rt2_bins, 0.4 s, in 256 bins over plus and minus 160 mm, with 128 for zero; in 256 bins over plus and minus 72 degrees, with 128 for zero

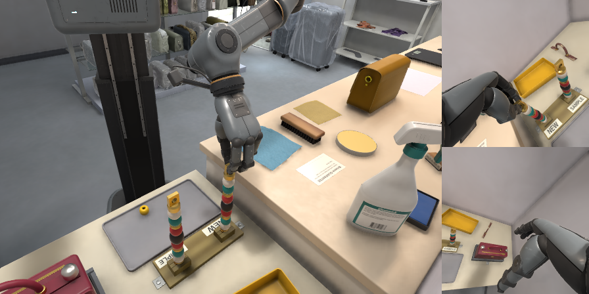R 549 -130 551, 0 0 -100, 100 0 0, 96, tips 17 -13 122, 29 106 123, 6 107 125, -18 107 121. L 582 232 246, -2 -1 -100, -96 -27 2, 1, tips 17 -39 122, 25 -58 124, 6 -56 123, -13 -40 60. Base. Camera 977 97 606, -76 22 -61, 24 97 4

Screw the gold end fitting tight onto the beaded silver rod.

0 128 128 128 128 128 128 0 128 128 128 128 128 128 128 128 128 128 128 128 128 128 128 128 127 63 255 127 135 132 128 124 130 128 125 130 128 127 126 128 128 128
